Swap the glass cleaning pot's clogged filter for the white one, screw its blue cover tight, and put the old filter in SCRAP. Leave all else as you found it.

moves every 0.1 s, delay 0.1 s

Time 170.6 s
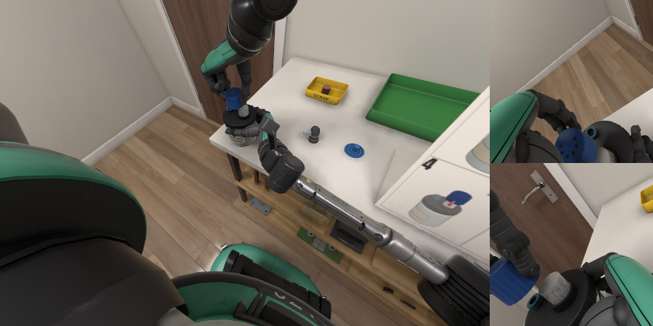C557 R489582337421525556558500581084t515497624i521600626m504592625r487592622l472598605e578587238 L491560334500600500581500442034t516478624i524430625m506429625r489456556l478458551e432490308 E526546

Rl500496502 L507510501
L502512501
Rr500496500l500501500 L500511500
Rl500499501 L500509499t502467489
L500507500
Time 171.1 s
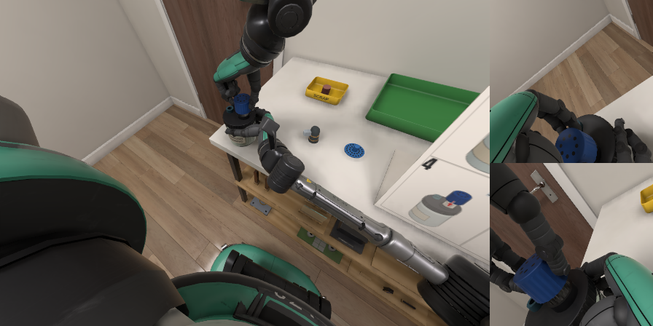C557 R489582337421525556558500581084t515497624i521600626m504592625r487592622l472597606e578587238 L494565335500600500581500442034t516478624i524430625m506429625r489456556l478458551e435491309 E526546

Rr500497500l500499500 L500504500
Rm501487499l500499500
hold
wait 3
L501501501
L501502501
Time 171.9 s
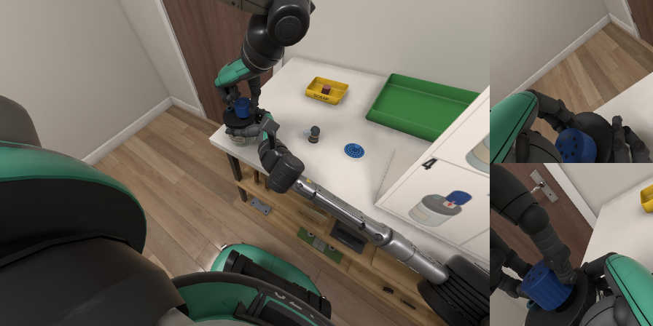C557 R489582337421525556558500581084t515497624i521600626m504592625r487592621l472594607e578587238 L494567335500600500581500442034t515478624i524430625m506428625r489456556l478458551e435492309 E526546

L500503500
L499504500e500505503
hold
Lt505465487i497519494m500516494
Lt505466488
